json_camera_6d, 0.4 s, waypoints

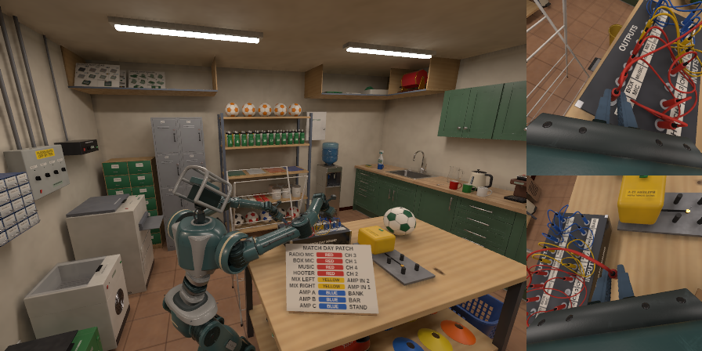R 421 273 1370, 48 68 55, 61 19 -77, 12. L 159 340 1628, 61 59 53, 53 19 -83, 13. Base. Camera 862, -1 -97 -23
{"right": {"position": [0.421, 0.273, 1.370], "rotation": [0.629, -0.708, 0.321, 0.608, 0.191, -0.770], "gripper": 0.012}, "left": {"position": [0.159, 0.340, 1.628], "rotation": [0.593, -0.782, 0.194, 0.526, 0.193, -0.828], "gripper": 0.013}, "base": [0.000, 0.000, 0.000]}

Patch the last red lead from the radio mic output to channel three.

{"right": {"position": [0.421, 0.273, 1.370], "rotation": [0.629, -0.708, 0.321, 0.608, 0.192, -0.770], "gripper": 0.000}, "left": {"position": [0.161, 0.358, 1.633], "rotation": [0.593, -0.781, 0.194, 0.526, 0.194, -0.828], "gripper": 0.000}, "base": [0.000, 0.000, 0.000]}
